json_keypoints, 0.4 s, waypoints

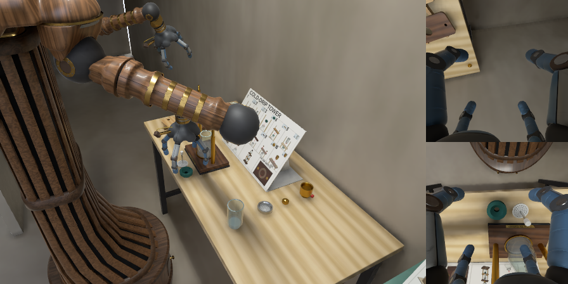R 399 -93 821, 1 0 -100, 70 71 1, 166, tips 0 -93 179, 91 0 179, 0 92 179, -91 0 179. L 557 492 1052, 44 23 -87, -65 74 -14, 150, tips 0 85 179, 85 0 179, 0 -85 179, -85 0 179. Base. Camera 91 -1104 1642, 32 75 -58, 92 -39 0
{"right": {"points": [397.9, -93.0, 941.4, 333.6, -158.9, 820.8, 464.1, -26.4, 822.1], "thumb": [0.0, -93.3, 178.9], "index": [91.2, -0.1, 179.0], "middle": [0.1, 92.3, 179.1], "ring": [-91.3, -0.1, 178.8]}, "left": {"points": [503.4, 464.4, 1155.8, 501.1, 555.6, 1040.4, 612.2, 429.1, 1063.5], "thumb": [0.0, 84.8, 179.2], "index": [84.6, 0.0, 179.1], "middle": [0.0, -84.7, 179.1], "ring": [-84.7, 0.0, 179.1]}, "base": [0.0, 0.0, 0.000]}

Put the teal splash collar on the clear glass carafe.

{"right": {"points": [397.9, -93.1, 909.3, 341.2, -150.6, 789.3, 454.3, -35.5, 789.3], "thumb": [0.0, -82.7, 179.1], "index": [73.6, -0.1, 179.1], "middle": [0.1, 75.4, 179.3], "ring": [-72.8, -0.1, 179.0]}, "left": {"points": [503.3, 464.6, 1155.7, 500.9, 555.9, 1040.2, 612.4, 428.9, 1063.5], "index": [85.0, 0.0, 179.1], "middle": [0.0, -85.1, 179.1], "ring": [-85.1, 0.0, 179.1]}}
